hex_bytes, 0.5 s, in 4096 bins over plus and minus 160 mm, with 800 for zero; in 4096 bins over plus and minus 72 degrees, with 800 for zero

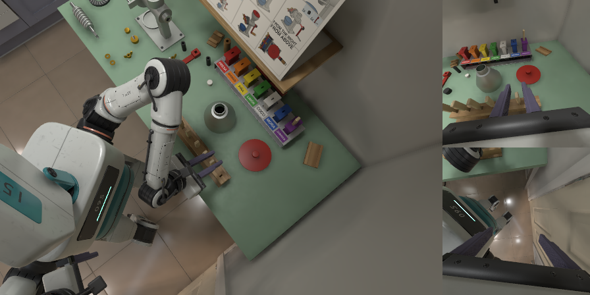R -286 735 -159, 0 100 0, 37 0 -93, 128. L -22 928 181, 60 64 48, 62 0 -78, 30. Camera 1063, 0 97 23, 100 0 0

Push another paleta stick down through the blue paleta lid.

8008008008008008000006C6816900800800800C40
